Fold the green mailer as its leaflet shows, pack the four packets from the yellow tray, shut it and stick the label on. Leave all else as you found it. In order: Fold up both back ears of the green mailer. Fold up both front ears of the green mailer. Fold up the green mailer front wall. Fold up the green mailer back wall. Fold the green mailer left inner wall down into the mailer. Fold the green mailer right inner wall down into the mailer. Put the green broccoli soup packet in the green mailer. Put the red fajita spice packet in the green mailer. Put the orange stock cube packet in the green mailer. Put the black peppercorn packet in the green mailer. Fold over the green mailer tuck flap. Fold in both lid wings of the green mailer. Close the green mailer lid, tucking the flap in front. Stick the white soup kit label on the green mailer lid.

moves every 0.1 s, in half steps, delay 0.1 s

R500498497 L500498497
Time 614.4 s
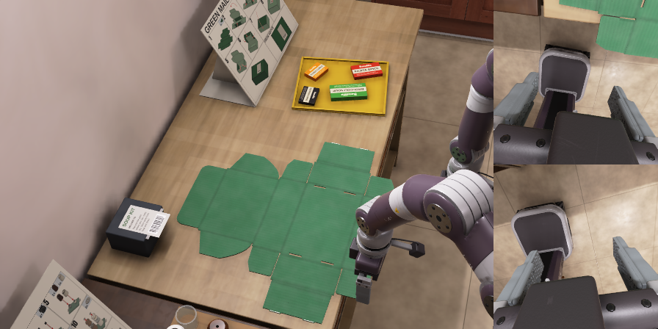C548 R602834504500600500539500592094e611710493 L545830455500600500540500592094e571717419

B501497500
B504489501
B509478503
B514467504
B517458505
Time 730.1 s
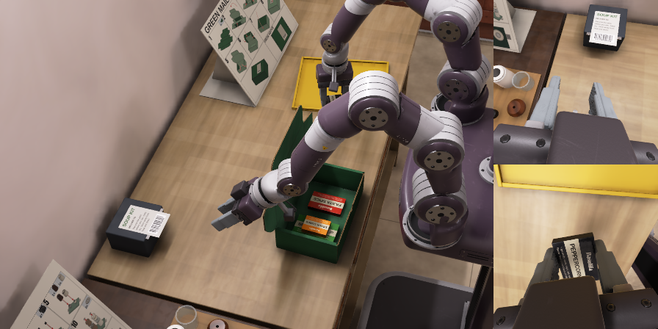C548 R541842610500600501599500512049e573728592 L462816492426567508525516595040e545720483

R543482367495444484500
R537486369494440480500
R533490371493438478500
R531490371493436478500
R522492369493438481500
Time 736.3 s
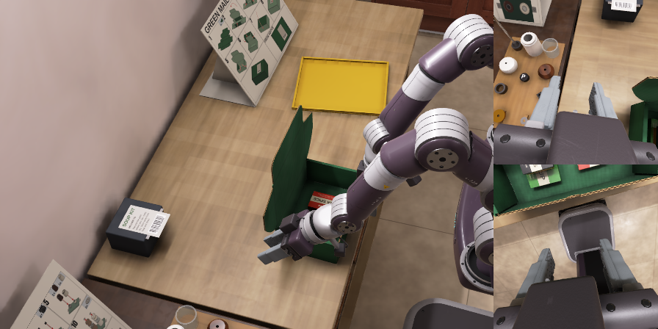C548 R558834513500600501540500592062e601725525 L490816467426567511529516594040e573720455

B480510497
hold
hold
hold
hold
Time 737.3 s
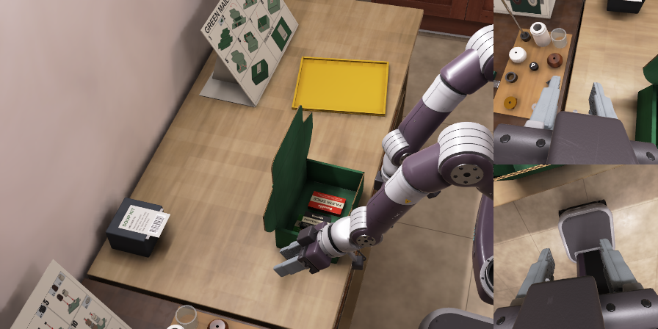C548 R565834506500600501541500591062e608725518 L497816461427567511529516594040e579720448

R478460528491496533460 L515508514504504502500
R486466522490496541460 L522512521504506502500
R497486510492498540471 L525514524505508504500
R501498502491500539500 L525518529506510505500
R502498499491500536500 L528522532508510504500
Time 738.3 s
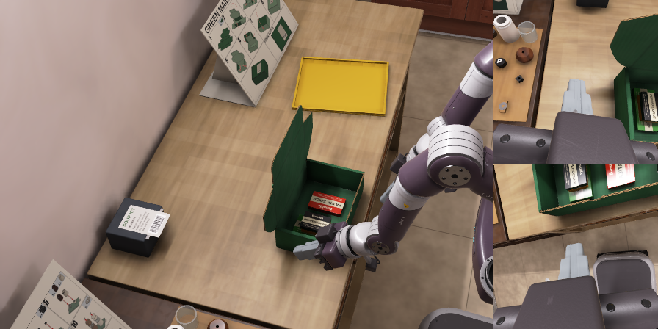C548 R560828511445583490530531590000e626721524 L507825473426561527541509591000e576725451

R452432553525502539500e516486508 L523518525505508504500
R440412567530504550500e496478505 L528520532508510504500e490510507
R432398577535504556500 L531522534508512504500e482524515
R431394578537504559500 L533526536508512504500
R429392577536506561500 L533526536508512504500
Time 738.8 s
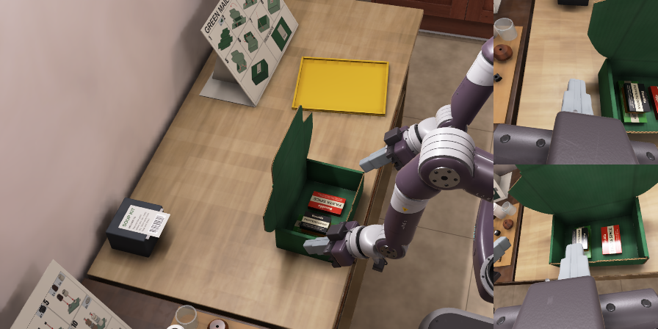C548 R547808526418557507522519596000e629716526 L513830480426557537548506588000e573730454

R427394574534506559500 L531522537509512506500
R416410562529504551500 L531522534509512506500
R399432547523504540500 L529522531508512504500
R384460533515502528500 L525520529505510504500
R377482521507502517500 L522516524505508504500
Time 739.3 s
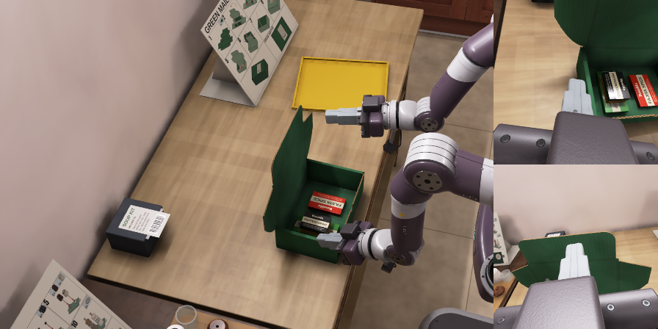C548 R525784543403510520521501598000e619721530 L522837489429551548557502582000e569738459

R388494511503500510500 L519514521505508504500
R410496505 L516510516504506502500
R445498502500498503500 L513506508503504500500
R478498501 L508500504
hold
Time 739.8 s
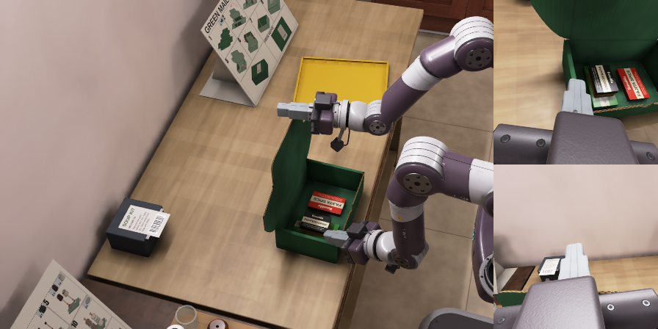C548 R500781547402500521521500598000e603731532 L526841494430548554561500579000e567744463

R502498499
hold
hold
Re483492500 L500498500
R502500499 L500498500
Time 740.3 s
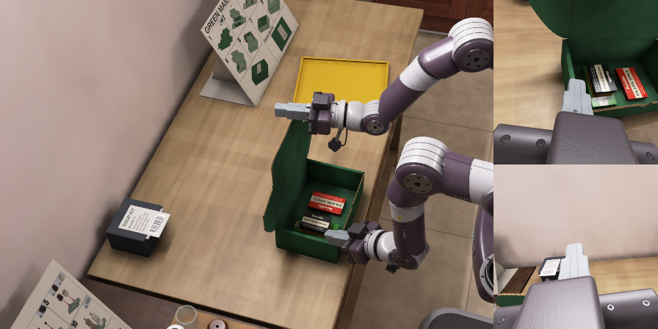C548 R499781547402500521521500598000e602731532 L526841495431547554562500579000e567744463

R502500499
L500498500
R502498499
hold
R502500499 L502502499
R498508501 L503516500
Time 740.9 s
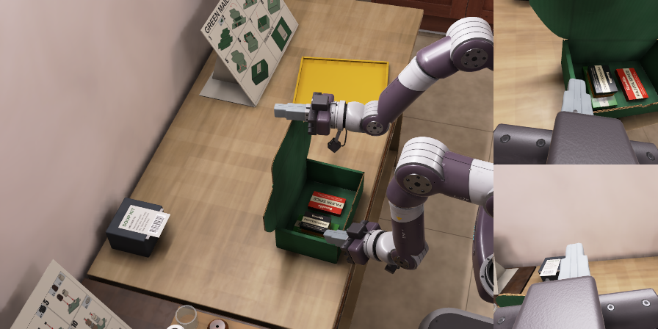C548 R499781547402500521521500598000e601731532 L526841495431547554562500579000e567744463

R495516503 L503528500
R493518505501502502500 L503532500
R495514503 L504526499
L504514499
R503500500
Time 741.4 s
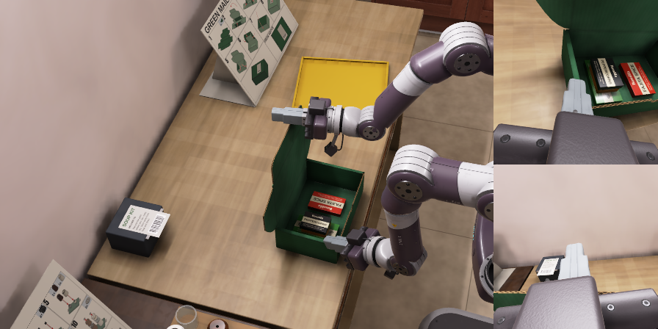C548 R497785548402500521521500598000e598734532 L526847495430547554562500579000e564750464

hold
hold
R506506498
R511514495
R515514494
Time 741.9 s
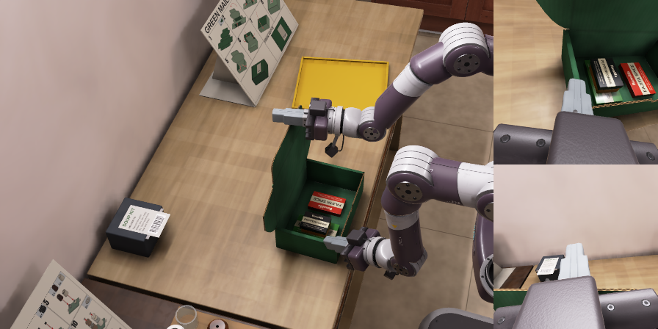C548 R498786548402500521521500598000e598734532 L526847495430547555561500579000e564751464

R515510494
R521510492
R527512490
R531516488
R532520487
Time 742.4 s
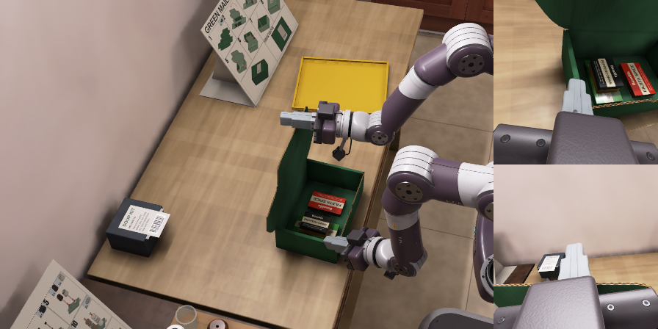C548 R503787546402499521521500598000e599734531 L526847495430546555561500579000e564751464

R532528487
R531534488
R529542489
R526550492
R520550493
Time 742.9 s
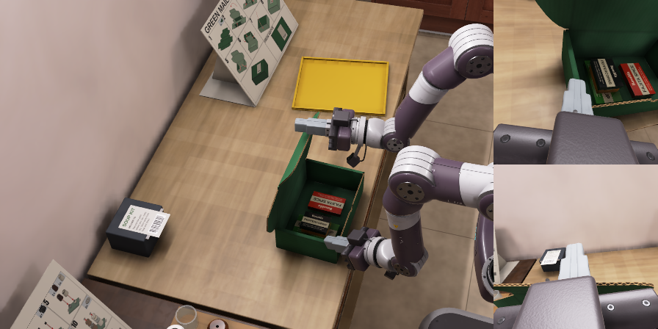C548 R511791542402499521521500598000e601733530 L526847495430546554561500579000e564751464

R518540495
R518538495
R515536494
R510538497 L503502500498500501500
R506536498
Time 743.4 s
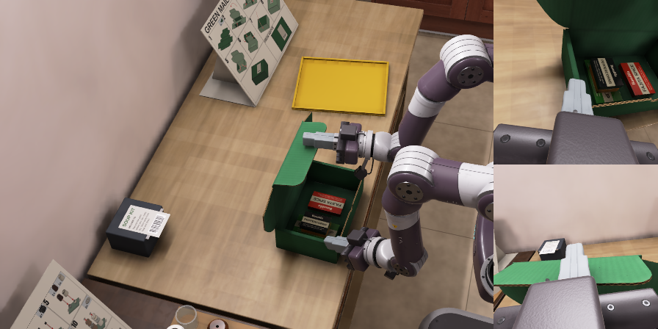C548 R515801541402500522522500598000e598739528 L526847495430546555561500579000e564751464

R503536500
R501532502
R501524502
R503516500
R500508500
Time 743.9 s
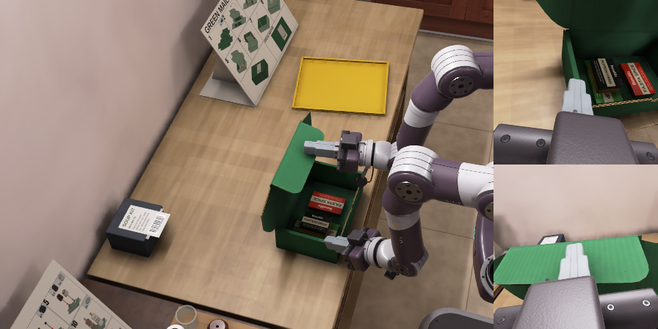C548 R515808541402499521521500598000e595745528 L526847495430546554561500579000e564751464

R500504500
hold
hold
R512474496
R525444490
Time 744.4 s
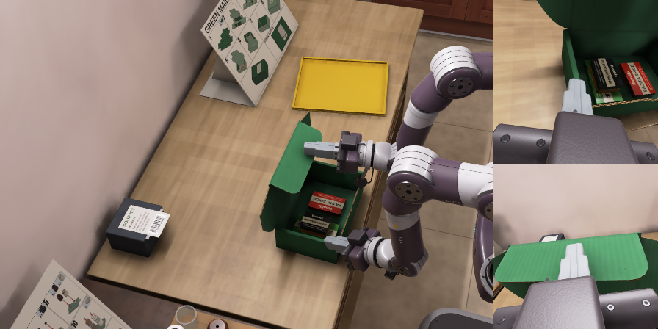C548 R515808540402499521521500598000e594746528 L526847495430546554561500579000e564751464

R532424487 L503494500
R538418485 L503482500
R548434481 L503458500
R552456483502496499500 L500438500500504500500
R534466513505482489500 L484438499496516498500
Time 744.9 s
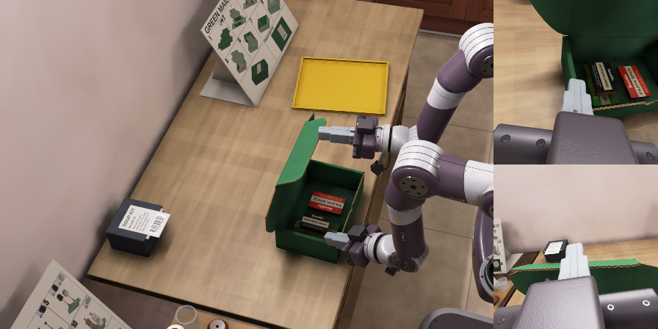C548 R525792536402500521521500598000e607730526 L526842495430547554562500579000e566747463

R511466546507466478500 L463448497493532497500
R496472571510454469500 L448452495490544497500
R494482582513448466500 L445448492489550495500
R492502589515446465500 L445444488488552496500
R489524591515446462500 L444444486488552496500
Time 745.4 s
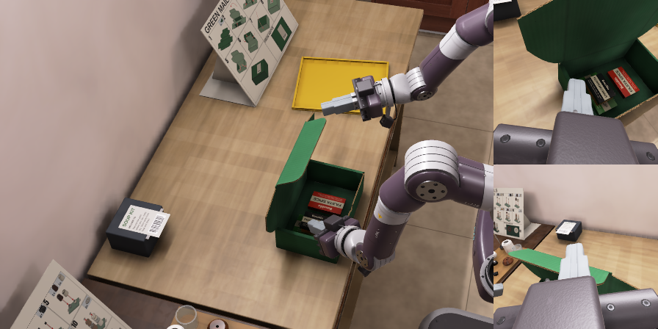C548 R527785551403522487485491598000e620719540 L515827493453553571584503554000e567732450

R491544592515446462500 L444446486488552496500
R502558589515446462500 L444446486488552496500
R522566580515446462500 L448448485488552496500
R540568570515450465500 L454450483488548496500
R544562555512458469500 L465460485490538497500
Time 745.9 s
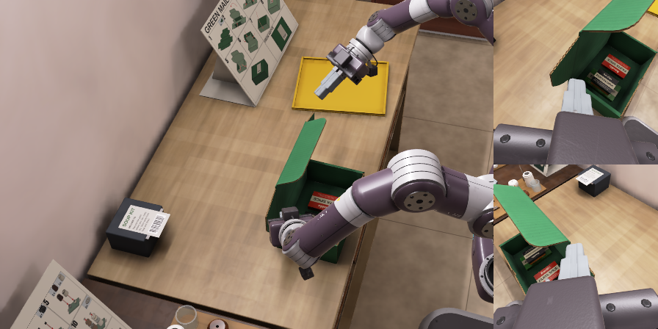C548 R527798575432555452438491578000e610727564 L499814489489562577599505510000e560730443

R538548539508468477500 L476470487493528497500
R523526518505482487500 L488484494496516498500
R510508503
hold
L504498499501500502500
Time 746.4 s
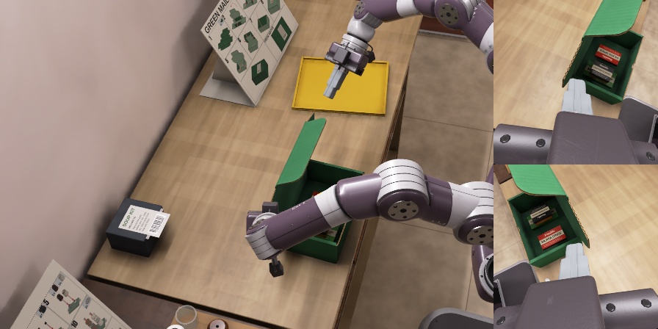C548 R533807582450566444424498565000e605736573 L494809487504566575600502493000e553736442

hold
hold
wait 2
L503498498
R503496498
hold
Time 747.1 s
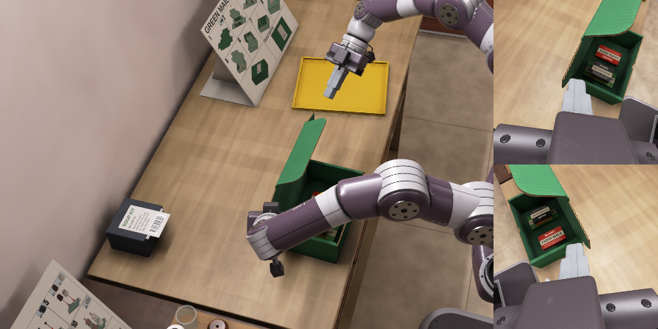C548 R533807582450566444424497565000e605736573 L494809487503566575600503493000e553735442

hold
hold
R501502494500498503540 L506502498501500502540
R502506489501498504540 L508506497501500502540
R498508487502498503540 L505510504501500502540
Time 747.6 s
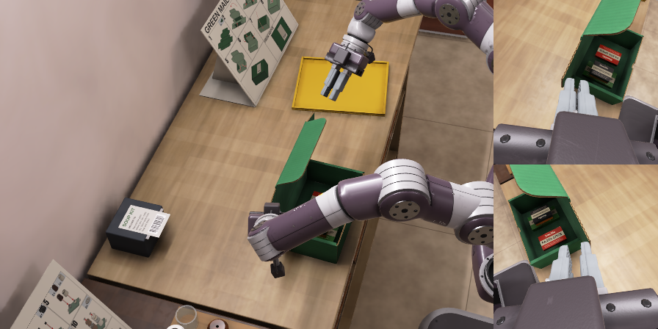C548 R533807581450566444423497564030e605736573 L495809487503566575600504493021e554735442

R494510487501500502530 L504514512501500502533
R486520480 L505522524
R480530475 L504528534
R474536467 L503536542
R470542460 L502540548
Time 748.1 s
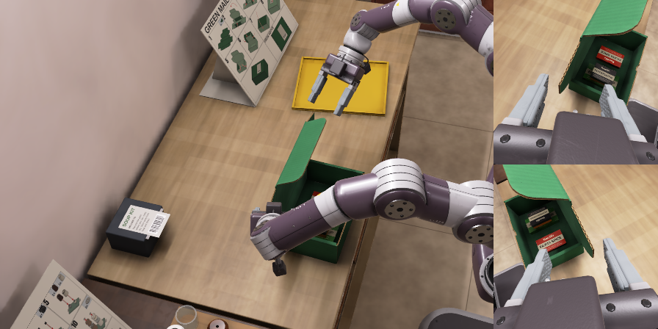C548 R529813576450566444423496564070e602738572 L495815492503565576600504493070e552737445

R470542460 L503542549
R473538465 L503538547
R480528472 L504528534
R487518482 L503516522
R496508491 L501508509
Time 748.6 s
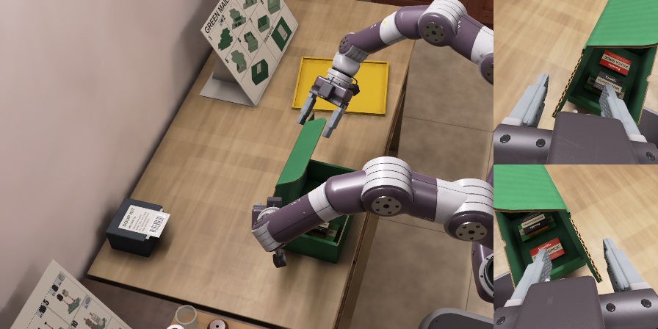C548 R521823568450566444423496564070e596744569 L496825504503565576600504493070e549743451

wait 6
R503498500
hold
hold
hold
R502498499500500500460 L503498500500500500460
R502498499500500500460 L503498500500500500460
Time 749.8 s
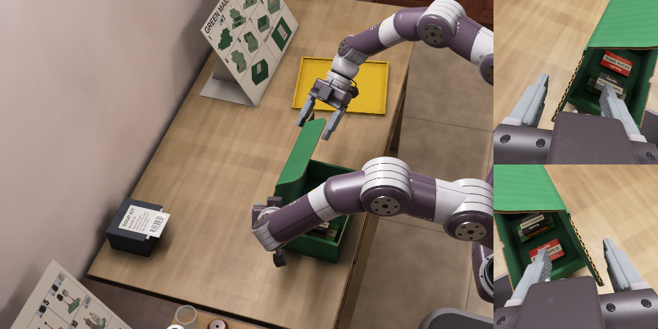C548 R521823568449565444423496564070e595745568 L495826504502565576600505493070e549744452

R502498499500500500460 L503498500500500500460
R502498499500500500460 L503498498500500500469
hold
L502498499
hold
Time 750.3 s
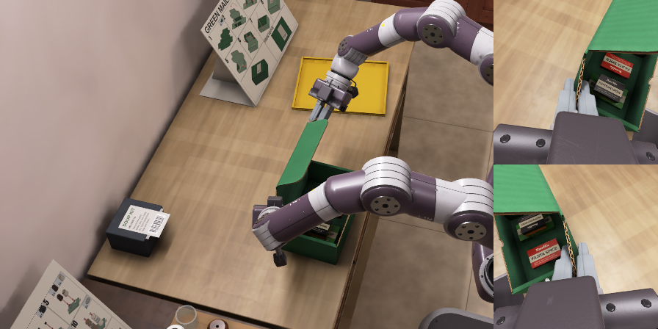C548 R521823567450565444423496564007e595745568 L496826505503566575600504493007e549744452

hold
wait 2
R503496498500516500500 L504498499500482500500
R507496495500534500500 L507498500500466500500
R510496493498542501500 L512498499500458500500
R509498491497542500500 L513500498500458500500
